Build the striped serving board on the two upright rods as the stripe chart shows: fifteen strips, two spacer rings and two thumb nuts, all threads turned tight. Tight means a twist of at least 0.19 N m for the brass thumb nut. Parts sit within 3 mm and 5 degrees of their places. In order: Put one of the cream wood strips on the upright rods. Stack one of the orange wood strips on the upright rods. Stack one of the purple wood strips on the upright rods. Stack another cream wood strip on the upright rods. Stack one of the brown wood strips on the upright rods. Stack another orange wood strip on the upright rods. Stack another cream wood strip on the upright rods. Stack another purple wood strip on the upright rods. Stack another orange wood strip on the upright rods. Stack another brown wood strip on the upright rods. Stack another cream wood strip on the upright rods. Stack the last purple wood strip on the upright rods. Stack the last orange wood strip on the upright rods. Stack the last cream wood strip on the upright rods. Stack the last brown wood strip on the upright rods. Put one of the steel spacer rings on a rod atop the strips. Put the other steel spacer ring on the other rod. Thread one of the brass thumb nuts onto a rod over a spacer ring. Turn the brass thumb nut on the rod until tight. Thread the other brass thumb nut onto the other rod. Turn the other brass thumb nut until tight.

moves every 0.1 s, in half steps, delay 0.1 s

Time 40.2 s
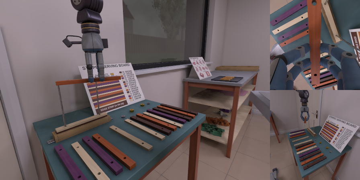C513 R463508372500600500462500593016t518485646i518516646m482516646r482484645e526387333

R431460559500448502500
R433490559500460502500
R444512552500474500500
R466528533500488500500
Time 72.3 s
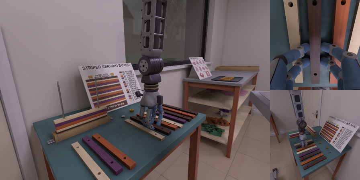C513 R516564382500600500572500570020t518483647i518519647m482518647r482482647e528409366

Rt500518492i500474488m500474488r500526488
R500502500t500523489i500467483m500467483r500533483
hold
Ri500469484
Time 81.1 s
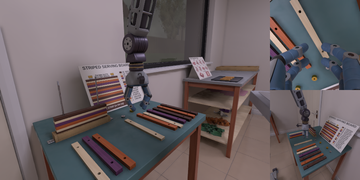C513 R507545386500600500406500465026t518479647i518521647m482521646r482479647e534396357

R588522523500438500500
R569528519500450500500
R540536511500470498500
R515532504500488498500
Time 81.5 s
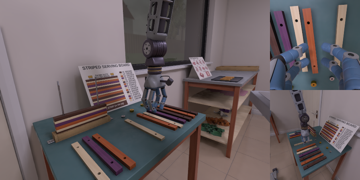C513 R522549390499600500426499433026t518479647i518521647m482521646r482479647e540398364

hold
R500502500
hold
hold
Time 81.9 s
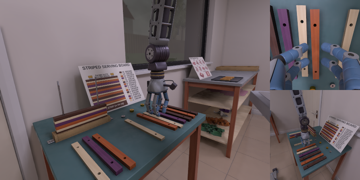C513 R524553391500600500429500429026t518479647i518521647m482521646r482479647e539401366

R489512509
R476526519
R469538526
R471538526
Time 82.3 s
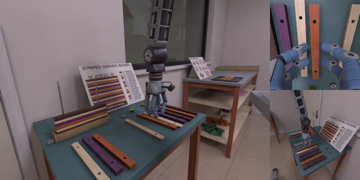C513 R521556393500600499429500429026t518479647i518521647m482521646r482479647e537404368

R480532519
R491524507
R498518502
R500516500
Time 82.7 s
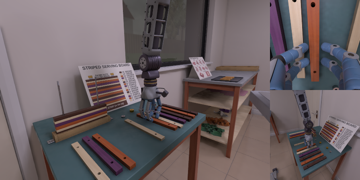C513 R517563397500600499429500429026t518479647i518521647m482521646r482479647e534411371

hold
R500504500
hold
Rr500499500
Rt500503500i500498500m500499500r500501500
Rt500506500i500494500m500496500r500505500
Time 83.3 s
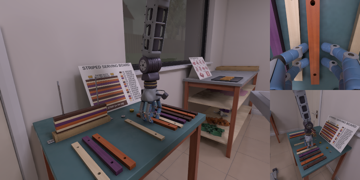C513 R517564397500600500429500429026t518479647i518521647m482521646r482479646e533412372

Rr500504500
Rm500496500r500505500
R500504500t500506498i500492497m500494498r500506498
Rt500514493i500480491m500482492r500518492
Rt500521489i500471485m500473486r500527486
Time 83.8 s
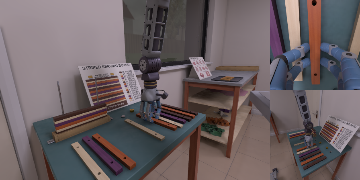C513 R517564397500600500429500429017t518484647i518517646m482517646r482484646e533412372

Rt500519491i500473487m500475488r500525488
Rt500522490i500469484m500471486r500529486
Rt500522489i500468483m500470485r500529485
hold
R500498500r500529485
R500478500
R496454499502502500500
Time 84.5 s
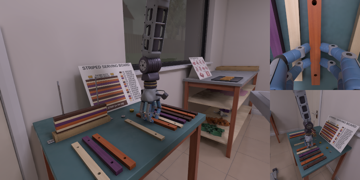C513 R517564397500600499429500429016t518485646i518517646m482516645r482485645e533412372

R477428497502516500500
R455416494500532500500
R434412492500546500500
R422418490500556500500
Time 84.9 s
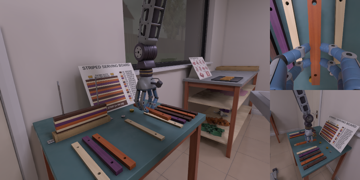C513 R511549396500600501419500442016t518485646i518517646m482516645r482485645e535402365

R418420489498560500500
R418420489498560500500
R416420489500560500500
R416420489500560500500
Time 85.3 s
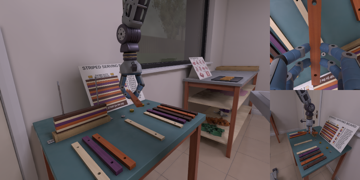C513 R493531394500600500402500481016t518485646i518517646m482516645r482485645e532394353

R418420489500560500500
R418420489500560500500
R416422489500560500500
R414424487500560500500
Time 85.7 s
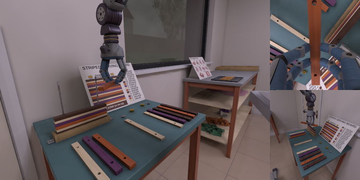C513 R473512391500600500405500531016t518485646i518517646m482516645r482485645e529390343

R407434486500560500500
R401450487500556500500
R404480488500546500500
R416508489500534502500
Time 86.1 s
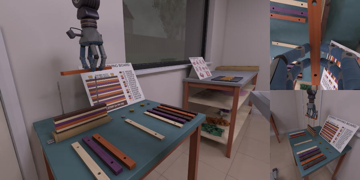C513 R453501388501600500425501566016t518485646i518517646m482516645r482485645e521394340

R449526493500520502500
R479530497
R496520499
hold
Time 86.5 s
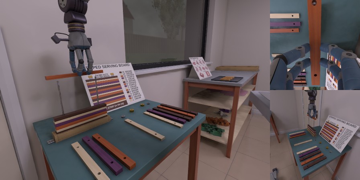C513 R446506387501600500431500572016t518485646i518517646m482516645r482485645e516399341

hold
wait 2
R500502502
R500504502
R500508500
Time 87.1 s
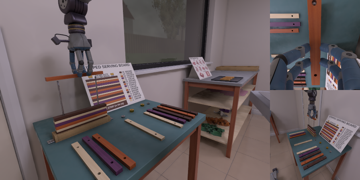C513 R446507387500600500431500572016t518485646i518517646m482516645r482485645e516400341

R500510500
R500512500498500500500
R500510500496500501500
R500510502494500501500
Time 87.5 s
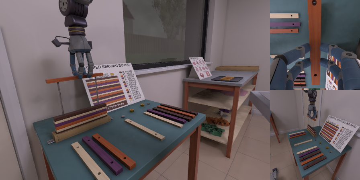C513 R446509387500600500431500572016t518485646i518517646m482516645r482485645e515401342

R500512502494500501500
R500512502
R500512500498500500500
R500512502
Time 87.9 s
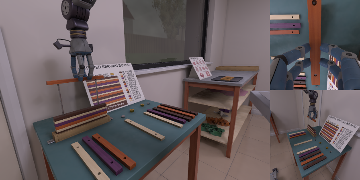C513 R446511387500600496431502572016t518485646i518517646m482516645r482485645e514403344

R500512502
R502510500
R502508500
R500504500
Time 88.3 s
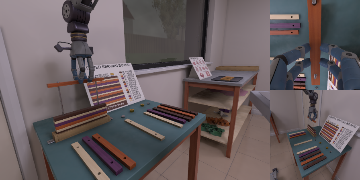C513 R446514387500600496431503572016t518485646i518517646m482516645r482485645e514404344

hold
hold
R500520498504500499500
R499544496508500499500
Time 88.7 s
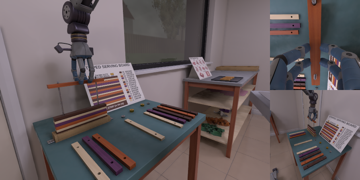C513 R446514387500600496431502572016t518485646i518517646m482516645r482485645e514404344

R499562496506500499500
R500568498
R500570500
R500570500
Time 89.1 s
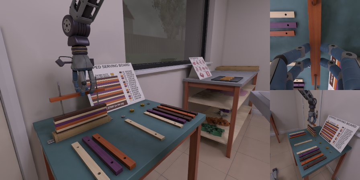C513 R446528387500600499431501572016t518485646i518517646m482516645r482485645e510409345

R502562500
R502554500
R500536500
R500522500
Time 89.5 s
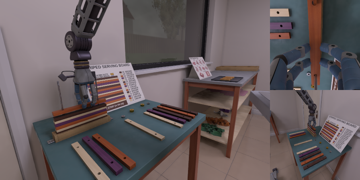C513 R446540387500600499431501572016t518485646i518517646m482516645r482485645e506416348

R500508500
R500504500
hold
hold
R500500500
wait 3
Rt500514494i500479491m500481492r500519492
Rt500502499i500496499m500496499r500503499
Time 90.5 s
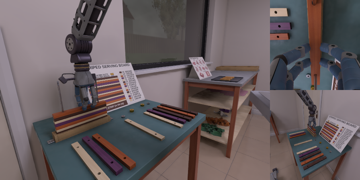C513 R446542387500600499431500572016t518485646i518517646m482516645r482484645e506417348

Rt500499500i500501500m500501500r500499500
hold
Rt500500499
Rt500499500i500501500m500501500r500500499
R500494500t500499500r500499500
R502474500m500501500r500499500
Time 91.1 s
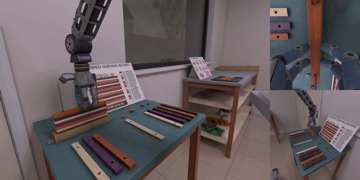C513 R446542387500600500431500572021t518482646i518519646m482519646r482482645e506417348

R513458488
R535456461t500499500
R559468442502506500500t500498500i500501500r500499500
R577484440502520500500m500501501r500498501
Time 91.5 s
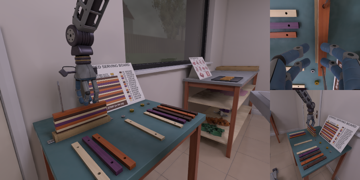C513 R451534381500600500431500572022t518481646i518519646m482519646r482481646e509410345

R581502457500536498500
R573514484498552498500
R565522504498562500500
R564524510500566500500t500499500i500501500
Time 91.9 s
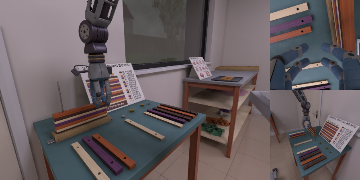C513 R467535375500600500456500590025t518480646i518520646m482521647r482480646e516399341

R562522512500566498500
R562522512500564498500
R562522512500564500500
R562522510502564500500
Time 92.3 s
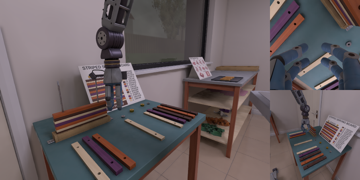C513 R481540377500600500503500600026t518479646i518521646m482521647r482480646e520398345

R560522512502566498500
R560524510500566498500
R562524512500564500500
R560524510500562500500
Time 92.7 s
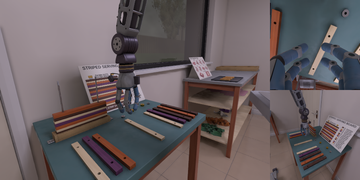C513 R495546380500600500554500584026t518479646i518521646m482521647r482480646e525398352

R550528510500552500500
R531536506500532500500
R514536502500514498500
R504520499
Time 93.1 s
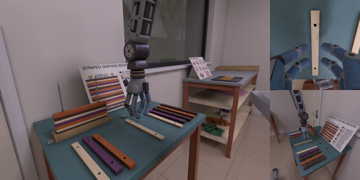C513 R503552381500600499574500567026t518479646i518521646m482521647r482480646e526402357

R500506500502500500500
hold
hold
R509512489
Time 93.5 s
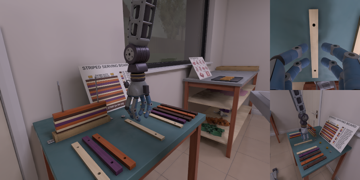C513 R503553381500600500574500567026t518479646i518521646m482521647r482480646e526402357

R519526475
R524536469
R524538471
R517532480
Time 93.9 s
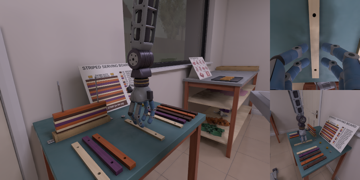C513 R506559376500600500574500567026t518479646i518521646m482521647r482480646e524405358

R511522489
R504518497
R500516500
hold
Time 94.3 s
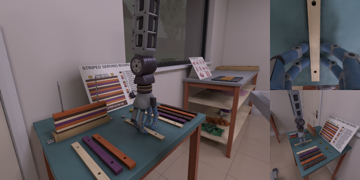C513 R508564374500600500574500567026t518479646i518521646m482521647r482480646e522409360

R500502500
hold
Rm500501500
Ri500499500m500498500r500501500
Rt500504500i500496500m500495500r500505500
hold
Ri500496500m500496500
Rt500499500i500499500m500498500r500501500
